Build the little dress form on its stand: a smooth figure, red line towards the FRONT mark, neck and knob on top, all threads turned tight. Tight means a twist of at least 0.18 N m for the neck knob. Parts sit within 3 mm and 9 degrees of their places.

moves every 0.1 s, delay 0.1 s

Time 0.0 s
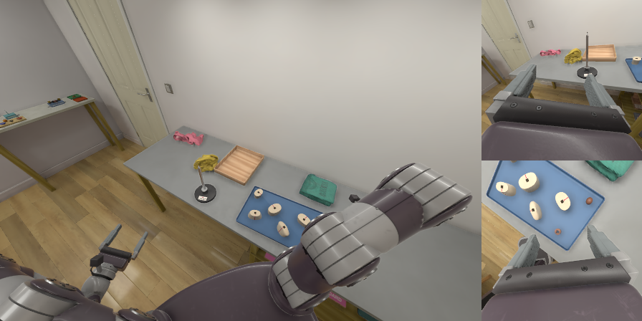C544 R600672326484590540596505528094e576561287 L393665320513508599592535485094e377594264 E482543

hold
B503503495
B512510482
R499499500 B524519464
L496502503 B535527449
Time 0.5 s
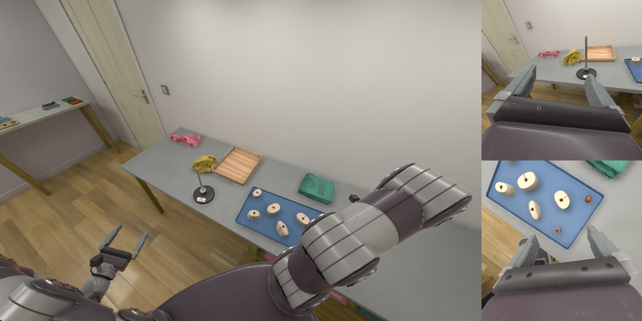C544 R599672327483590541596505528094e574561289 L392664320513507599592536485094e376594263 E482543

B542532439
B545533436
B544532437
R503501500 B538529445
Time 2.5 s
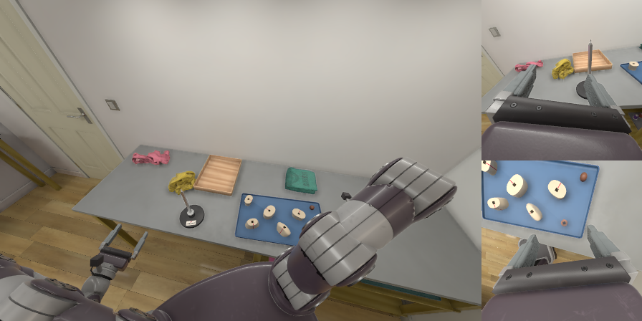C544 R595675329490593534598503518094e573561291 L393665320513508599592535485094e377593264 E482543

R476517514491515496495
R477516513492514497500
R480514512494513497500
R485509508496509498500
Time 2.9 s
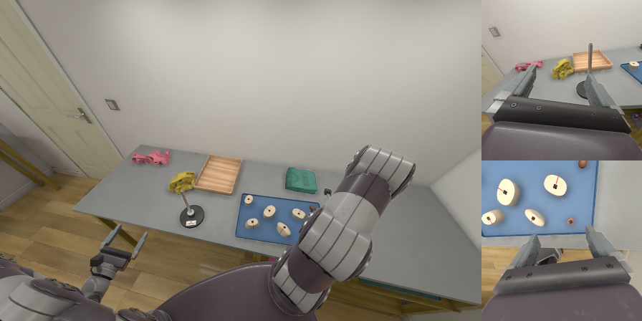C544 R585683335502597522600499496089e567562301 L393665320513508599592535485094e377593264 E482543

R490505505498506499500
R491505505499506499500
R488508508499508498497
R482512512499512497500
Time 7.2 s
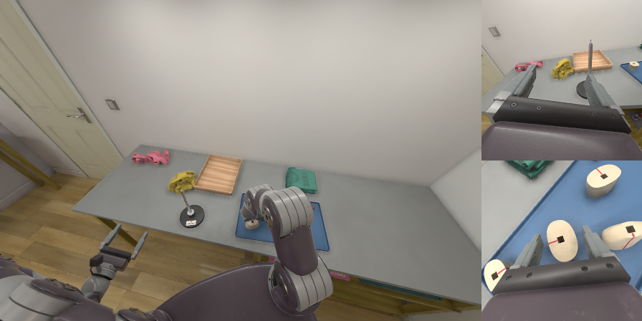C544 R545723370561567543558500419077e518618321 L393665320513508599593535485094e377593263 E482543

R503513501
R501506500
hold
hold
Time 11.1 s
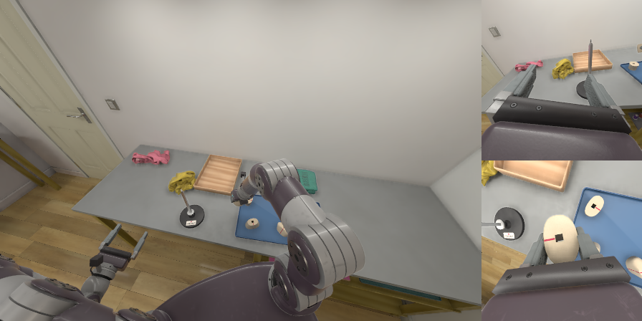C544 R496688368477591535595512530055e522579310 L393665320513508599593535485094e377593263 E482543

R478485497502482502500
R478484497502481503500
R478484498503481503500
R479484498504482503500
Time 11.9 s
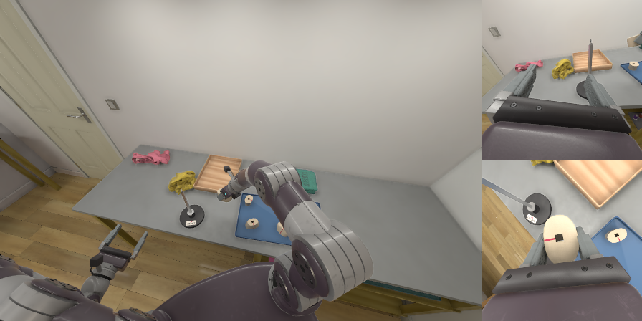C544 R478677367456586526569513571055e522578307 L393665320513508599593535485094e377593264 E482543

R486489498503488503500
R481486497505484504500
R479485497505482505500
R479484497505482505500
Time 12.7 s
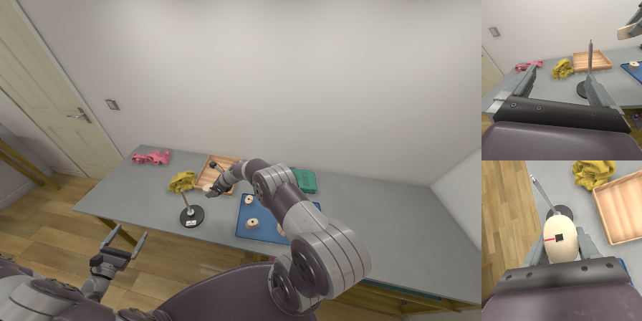C544 R462666365437577513529507596055e521580307 L393665320513508599593535485094e377593263 E482543

R480484496505482507500
R481484496505483507500
R485488497504487507500
R490491498502491505500
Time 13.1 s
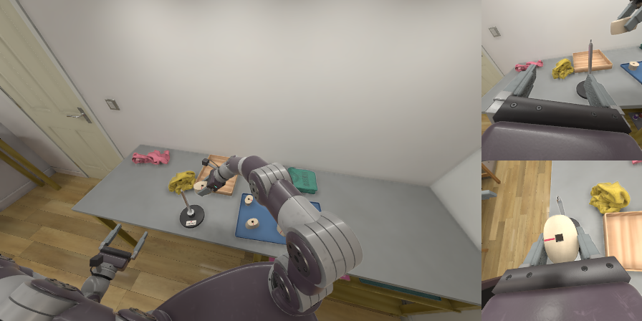C544 R453659364429570501503502600055e519582310 L393665320513508599593535485094e377593263 E482543

R496495498501495503500e499508502 Le499500500
R500497499
hold
hold
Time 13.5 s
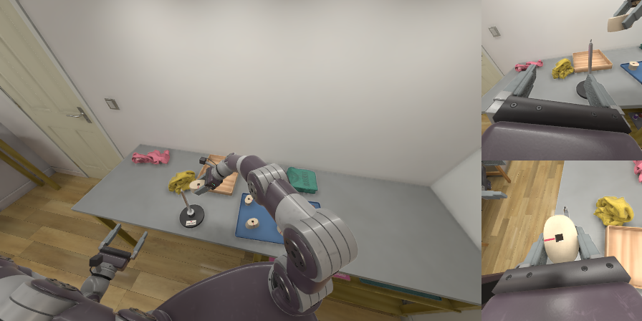C544 R450657363425566496494499600055e518584311 L393664320513508599593535485094e377593263 E482543

hold
R496500500
R489500501
R480499502
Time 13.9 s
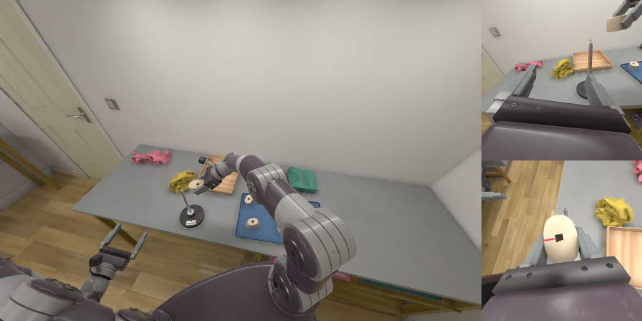C544 R448657363425567496494499600055e518584311 L393664320513508599592535485094e377593263 E482543

R471499502500499500500
R466500503
R465500504
R468502503
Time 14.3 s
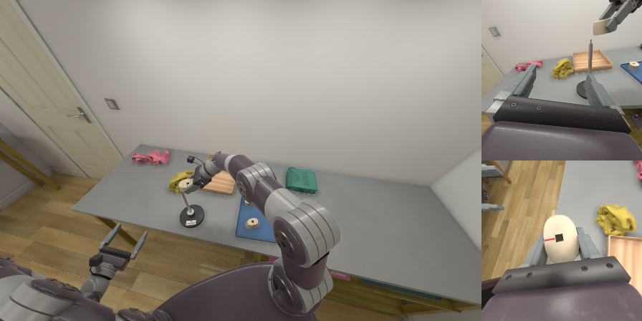C544 R435657365426567494493500600055e511587315 L393664320513508599593535485094e377593263 E482543

R473504502
R484509501
R495513500
R501515500
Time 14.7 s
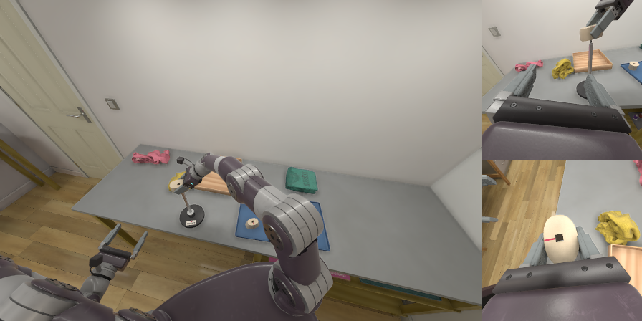C544 R425661366426567495493500600055e505591318 L393664320513508599593535485094e377593263 E482543

R502516500
R501517500
R501520499
R501529498
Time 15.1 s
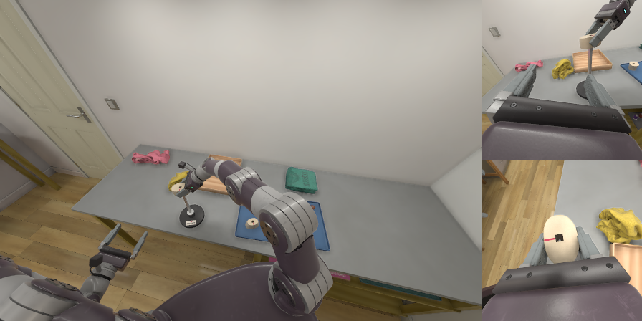C544 R425668366426567495493499600055e503596319 L393664320513508599592535485094e377593263 E482543

R501537498
R501552499
R501557499
R501556499
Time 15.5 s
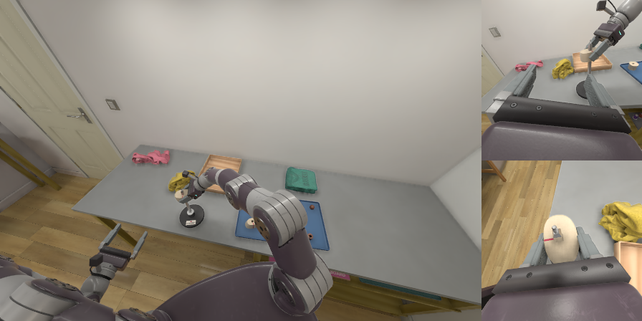C544 R425683367425566496492497600055e502606322 L393664320513507599592535485094e377593264 E482543

R501553499
R501551499
R501546499
R501536499e494525508 Le499500500
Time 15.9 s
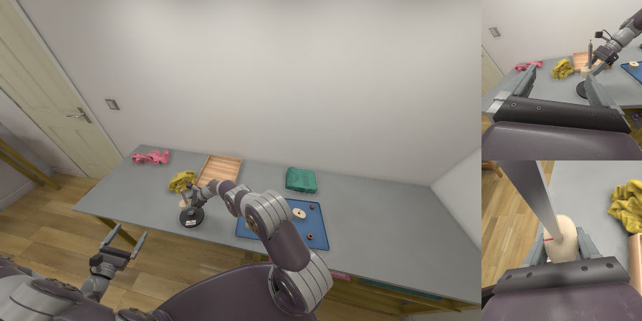C544 R425704367425566496492497600055e500622324 L393664320513508599592535485094e377593264 E482543

R501526499
R501519499
R501515499497500499519
R501509499
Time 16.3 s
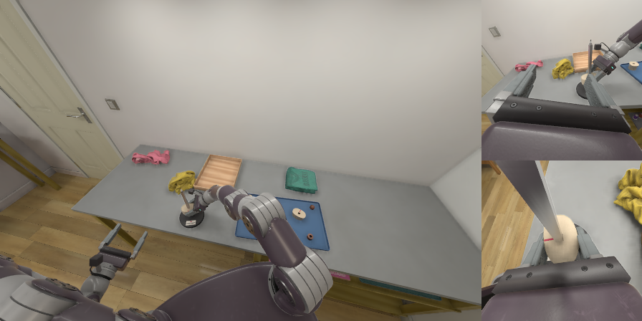C544 R425714367425566496492497600055e499631326 L393664320513508599592535485094e377593264 E482543

hold
hold
hold
hold
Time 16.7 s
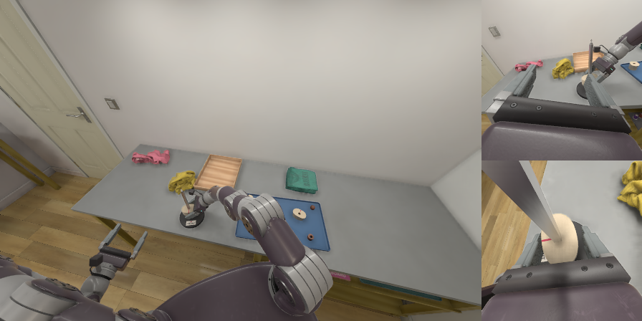C544 R425716366426567494492499600074e499633325 L393664319513508599593535485094e377593263 E482543

hold
hold
hold
R506496500
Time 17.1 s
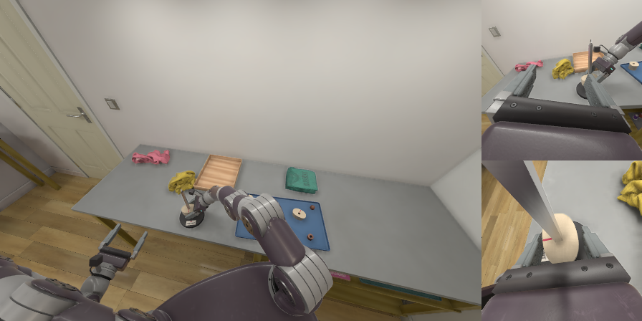C544 R425716366426567494492500600074e499633326 L393664320513508599593535485094e377593263 E482543

R512491500
R521484500
R530479502
R540479504500500498500
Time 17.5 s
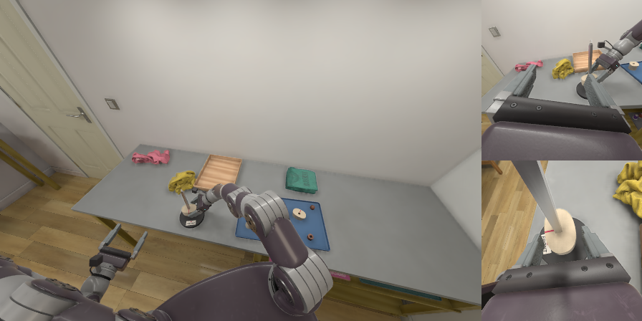C544 R432711366426567495492499600074e502628326 L393664320513508599593535485094e377593263 E482543

R548483506501500495500
R553492508501500492500
R555500509501500490500
R552503508501500490500
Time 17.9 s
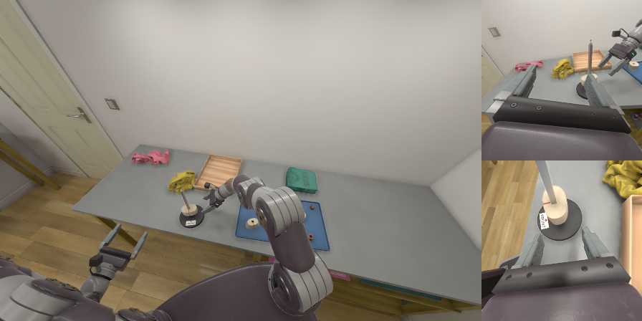C544 R451706370431572496493498600074e511616327 L393664320513507599592535485094e377593263 E482543

R546504506500500491500
R534503503500500494500
R523502501500500496500
R516501500
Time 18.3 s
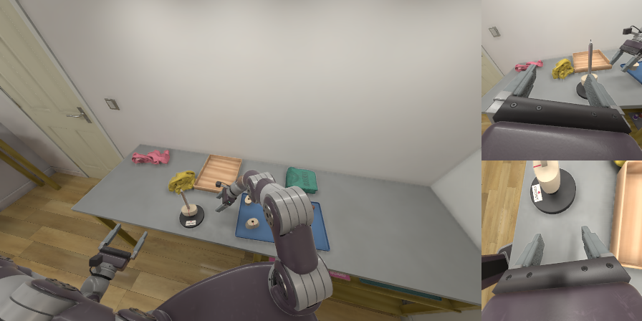C544 R468708372439579497493499600074e518611329 L393664320513508599592535485094e377593263 E482543

R516501499500500498500
R524502498500500497500
R533503498500500497500
R535502497500500498500
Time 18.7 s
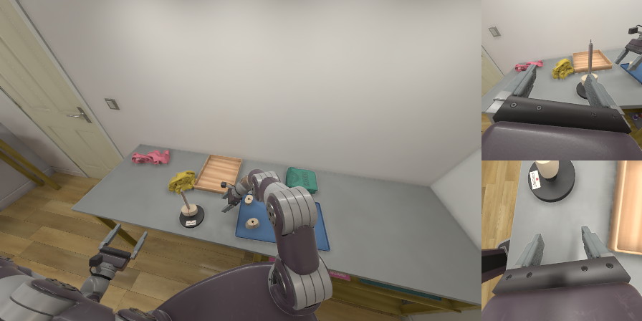C544 R475708372441581497493499600074e522610329 L393664320513508599593535485094e377593263 E482543

R531502495
R521501496
R514501497
R515501497e508502497 Le499500501
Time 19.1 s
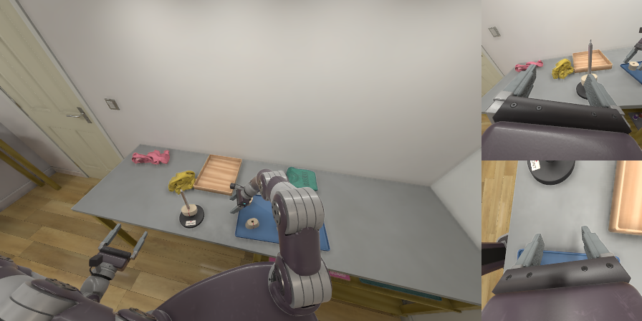C544 R488709370443582497493499600074e528609329 L393664320513508599592535485094e377593263 E482543

R521501494499500500500
R528502491499500501500
R532503489499500502500
R526502491500500502500
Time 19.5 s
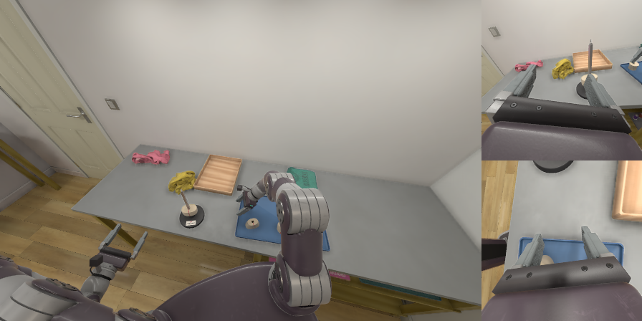C544 R498711368442581496493500600074e533609328 L393664320513508599592535485094e377593263 E482543

R517501493500500502500
R513500494
R513500493499500502500
R521501488499500505500
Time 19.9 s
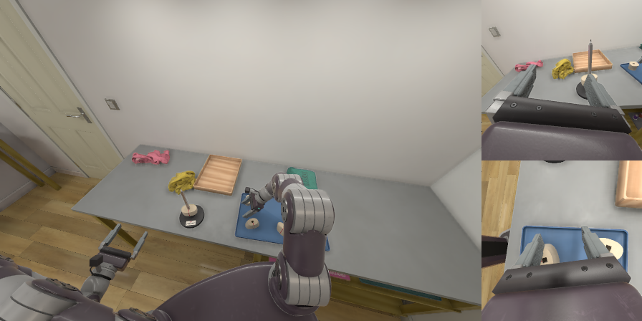C544 R505711365440580496493499600074e539609327 L393664320513508599592535485094e376593263 E482543

R529502482499500507500
R532502479499501509500e529506499
R530503478499501510500e533501513 Le503500500
R523502484500500508500e530499518
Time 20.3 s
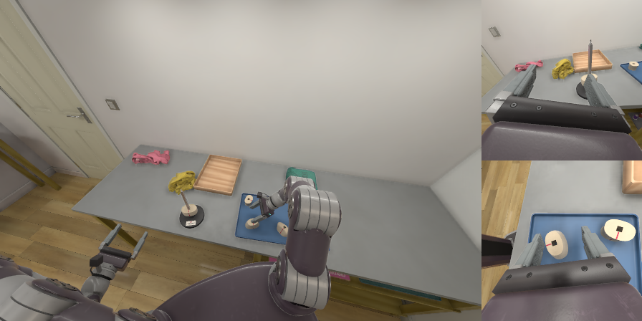C544 R517713358431572496494500600074e548612325 L393665320513508599592535485094e376594264 E482543

R514501489500500505500
R506499495500500502500
hold
R500499499
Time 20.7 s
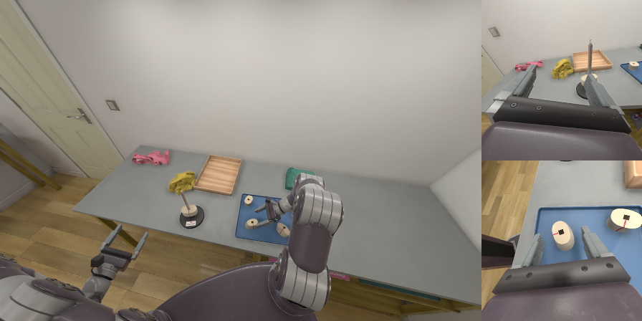C544 R522714354426567496495500600074e557612329 L393666320513508599592535485094e376594263 E482543

hold
hold
R501499499
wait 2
R497502499e501500509 Le501500500
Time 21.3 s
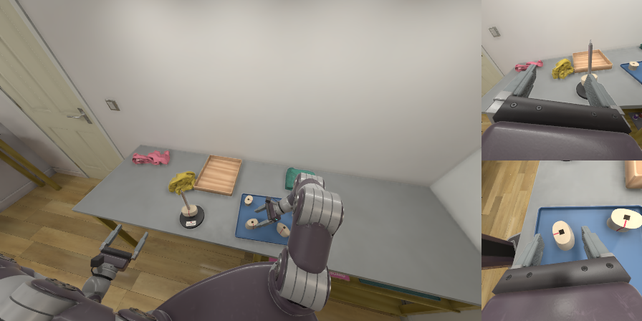C544 R522714354426567496494500600074e557612329 L393666320513508599592535485094e377594263 E482543

R494507499
R489515498
R486521498500501501500
R486524497
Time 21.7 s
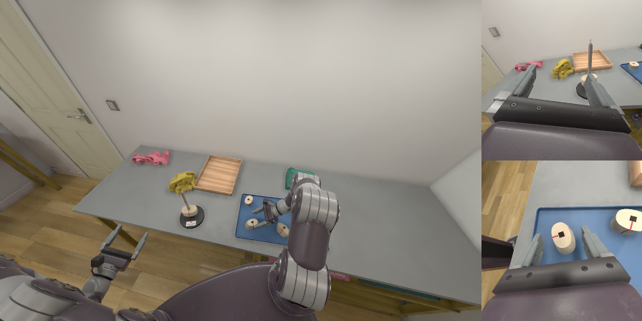C544 R518719353426567496494500600074e556615332 L393666320513508599592535485094e377595263 E482543

R488524498
R493519499
R498512499
R501505499
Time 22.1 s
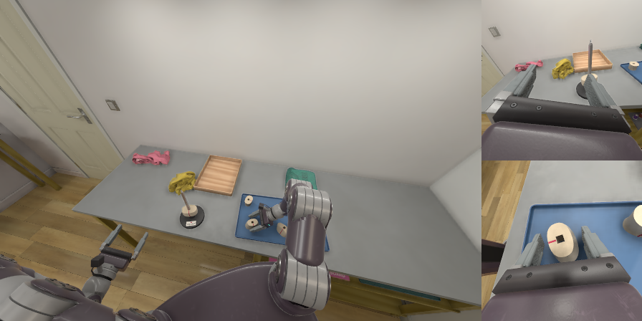C544 R514728353425567496495500600074e553624333 L393666320513508599592535485094e377594263 E482543

hold
hold
R500500499500500499461
hold
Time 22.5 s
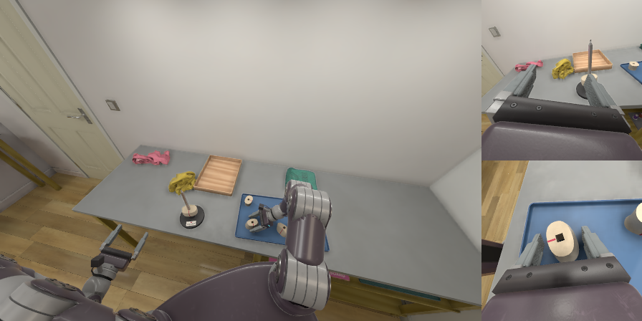C544 R514729353426567497495500600074e553626333 L393666320513508599592535485094e377594263 E482543

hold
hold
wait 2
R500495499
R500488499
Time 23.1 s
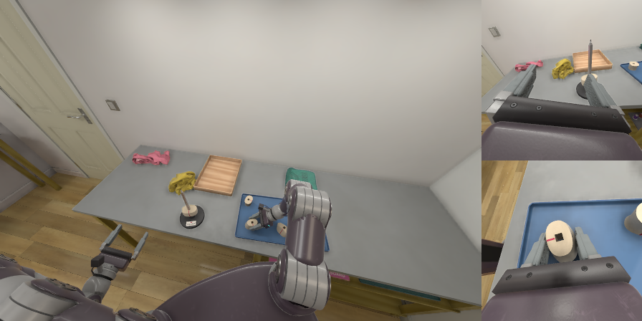C544 R514729353426567497495500600051e553625333 L393666320513508599592535485094e377595263 E482543

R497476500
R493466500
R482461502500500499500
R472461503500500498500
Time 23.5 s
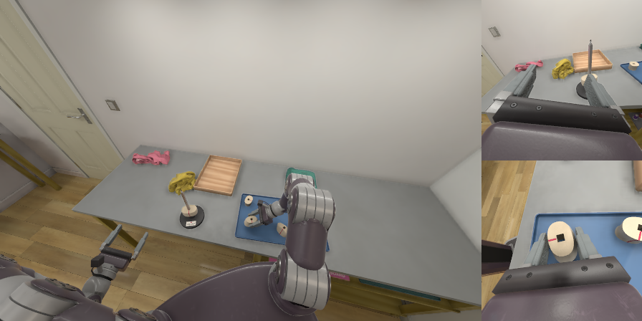C544 R512718353427568497496500600053e551616332 L393666320513508599592535485094e377594263 E482543

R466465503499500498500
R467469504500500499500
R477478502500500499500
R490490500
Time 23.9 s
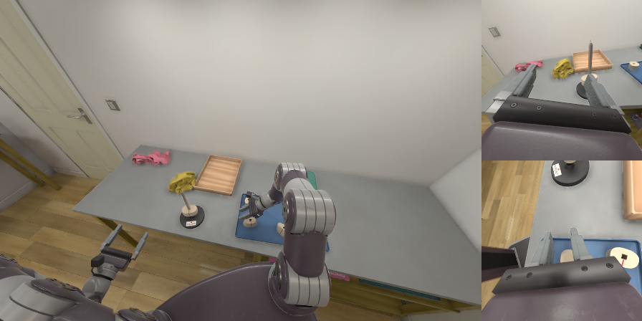C544 R499704355429571497496500600035e541601331 L393666320513508599593535485094e377595263 E482543

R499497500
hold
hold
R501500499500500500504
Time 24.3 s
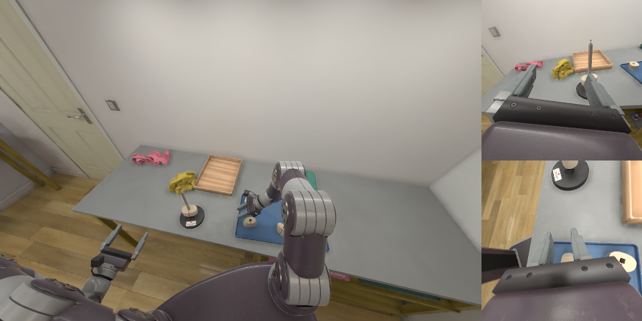C544 R497703355429571497496500600035e538598330 L393666320513508599592535485094e377594263 E482543

R505502499500500497500
R510504500500501494507
R516507500501501492500
R519509500501501492500
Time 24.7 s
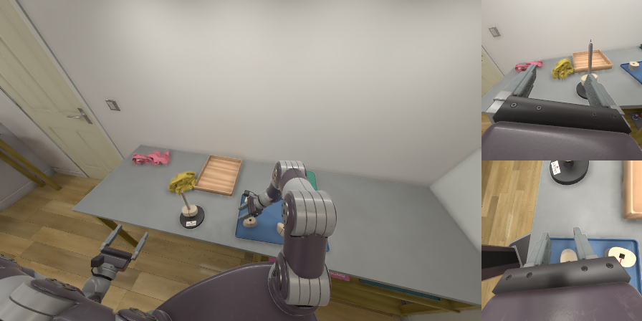C544 R500704355434575498497500600046e539598330 L393666320513508599592535485094e377594263 E482543

R515507500500501494500
R510504500500500497507
R510504499500500498500
R513506499500501498500
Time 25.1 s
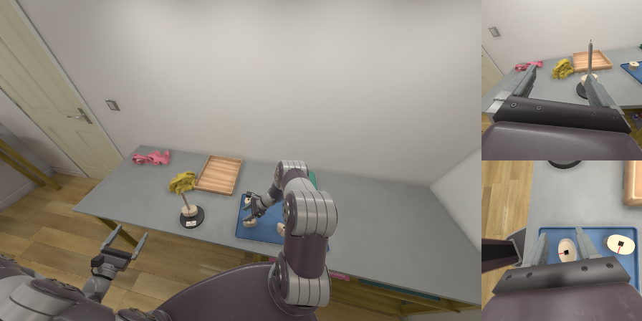C544 R505707355439579498498500600053e540597330 L393666320513508599592535485094e377594263 E482543

R512505500
R509503500500501500508
R510504500500501502500
R512505499500501503500
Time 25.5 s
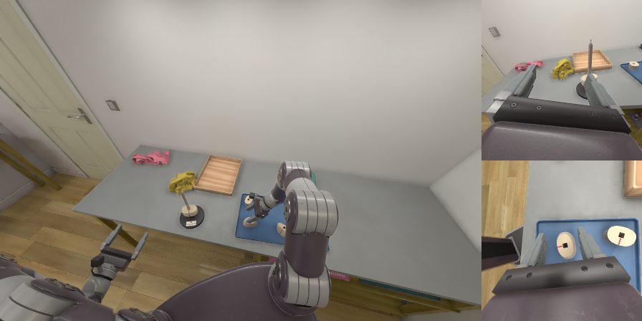C544 R510710356440580499499500600061e543599331 L393666320513508599592535485094e377594263 E482543

R511504499500500503500
R508503500500500503509
R510504500501501506500
R514506499501502510503
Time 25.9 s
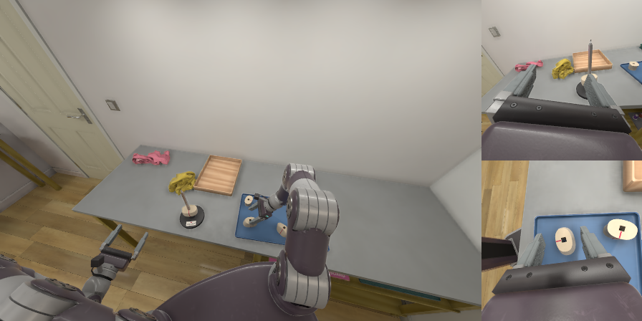C544 R514712356436576499500500600070e547602331 L393666320513508599592535485094e377594263 E482543

R513505500500501510500
R510503500500500508500
R505501500
R501500499500501502500
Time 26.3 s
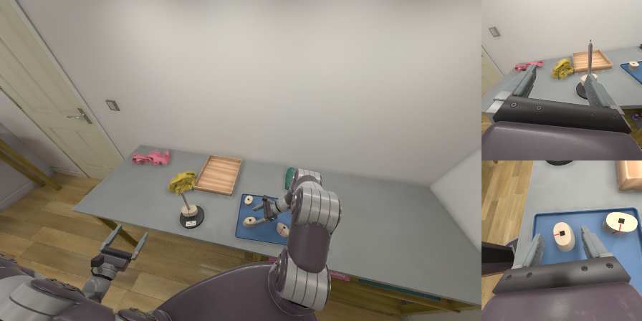C544 R518714356426567500501500600073e555610331 L393666320513508599592535485094e377594263 E482543

hold
R500499499500500500500
hold
hold
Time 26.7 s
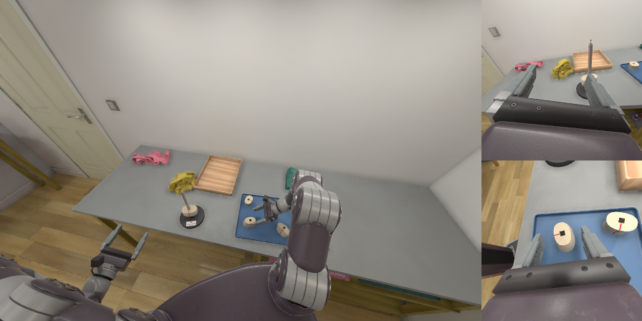C544 R519714356426567501501500600073e556611332 L393666320513508599592535485094e377594263 E482543

R498503499
R495507499
R490515499
R486522499500499500500
